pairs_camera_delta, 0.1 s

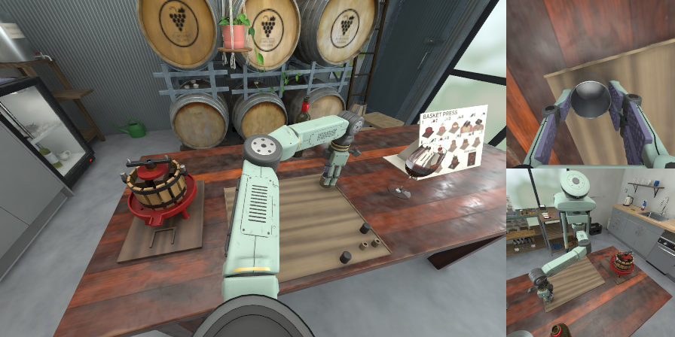R 323 34 730, 0 77 64, -6 64 -77, 51. Base. Head 0 40. Camera 553, 0 -77 -64

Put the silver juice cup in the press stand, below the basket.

position x=-5 y=-16 z=-17 rotation rx=+0.0 ry=+0.4 rz=+0.3 grip=-10 | base forward=+0 left=+0 turn_left=+0.0
